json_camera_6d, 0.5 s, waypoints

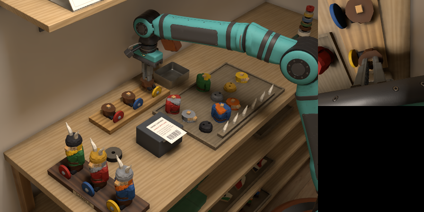R -45 -112 1713, -3 79 61, -76 -41 50, 11. Base. Camera 1043, 3 -79 -61
{"arm": {"position": [-0.045, -0.112, 1.713], "rotation": [-0.650, 0.446, -0.616, -0.759, -0.414, 0.502], "gripper": 0.011}, "base": [0.000, 0.000, 0.000]}

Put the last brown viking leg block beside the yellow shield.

{"arm": {"position": [-0.045, -0.107, 1.718], "rotation": [-0.650, 0.445, -0.616, -0.759, -0.415, 0.502], "gripper": 0.000}, "base": [0.000, 0.000, 0.000]}
